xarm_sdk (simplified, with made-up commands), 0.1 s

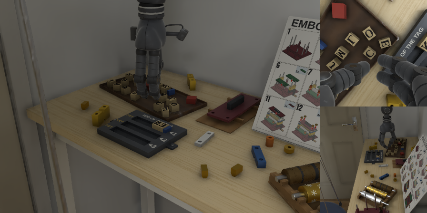R 654 -89 66, -1 2 -100, -100 -8 1, 11, tips 0 -17 176, 15 16 178, -15 16 178. Base. Camera -155 -378 423, 86 28 -43, 31 -95 -2
arm.set_servo_cartesian([654.2, -89.3, 65.8, 179.3, 0.9, -85.3])
arm.set_gripper_position(61)
arm.move_thumb(0.0, -17.4, 176.4)
arm.move_index(15.2, 15.8, 178.0)
arm.move_middle(-15.2, 16.1, 177.7)
base.move(0.0, 0.0, 0.0)

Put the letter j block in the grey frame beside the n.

arm.set_servo_cartesian([697.6, -70.2, 66.8, 179.3, 0.5, -64.3])
arm.set_gripper_position(63)
arm.move_thumb(0.0, -17.3, 176.4)
arm.move_index(15.2, 15.9, 178.0)
arm.move_middle(-15.2, 16.2, 177.7)
base.move(-0.2, 0.1, 0.0)
